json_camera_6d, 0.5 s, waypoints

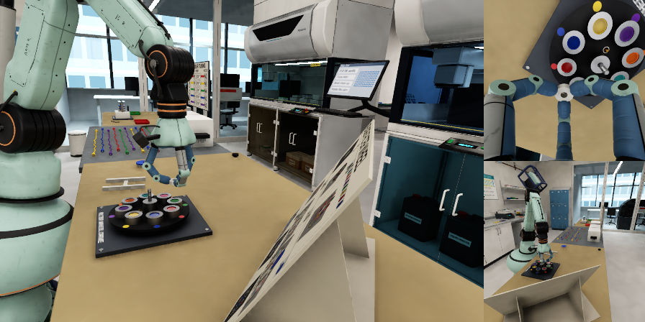R -149 51 631, -3 96 27, -54 -24 81, 19, tips 0 -18 132, 15 8 132, -15 8 132. Base. Camera 328, 4 -96 -27
{"arm": {"position": [-0.149, 0.051, 0.631], "rotation": [-0.844, 0.123, -0.521, -0.535, -0.242, 0.809], "gripper": 0.019, "thumb": [0.000, -0.018, 0.132], "index": [0.015, 0.008, 0.132], "middle": [-0.015, 0.008, 0.132]}, "base": [0.000, 0.000, 0.000]}

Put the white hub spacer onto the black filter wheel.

{"arm": {"position": [-0.211, 0.055, 0.644], "rotation": [-0.816, 0.125, -0.564, -0.577, -0.243, 0.780], "gripper": 0.004, "thumb": [0.000, -0.015, 0.130], "index": [0.008, 0.005, 0.128], "middle": [-0.009, 0.006, 0.129]}, "base": [0.000, 0.000, 0.000]}
